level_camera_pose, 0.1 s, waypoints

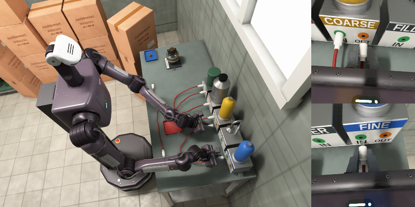R 213 1140 339, 67 74 9, 14 0 -99, 16. L 186 1139 538, 78 62 11, 14 0 -99, 16. Base. Camera 1198, -11 84 53, 99 13 0
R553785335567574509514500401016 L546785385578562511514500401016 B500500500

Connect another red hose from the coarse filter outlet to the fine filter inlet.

R553785335567573509514500401000 L546785385578562511514500401000
